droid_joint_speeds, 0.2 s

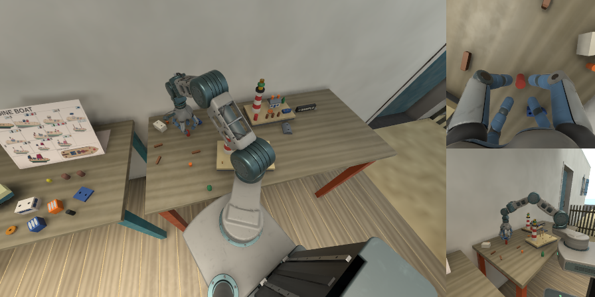R joints 47 -53 48 75 1 58 41, 650 -77 70, 0 -1 -100, 81 -59 0, 50, tips 0 -35 157, 34 0 158, 0 34 157, -34 0 157. Torso joints 592. Base. Head -35 54. Camera 0 121 754, 48 -34 -81, -58 -82 0

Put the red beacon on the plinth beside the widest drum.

[0.02, -0.01, 0.07, 0.03, -0.06, -0.12, -0.01, 0.72, 0.000, 0.020, 0.000, -0.025, 0.000, 0.000, 0.000, -0.021, 0.000, 0.025, 0.000, 0.000, 0.000, 0.000, 0.000, 0.00, 0.00, 0.00]
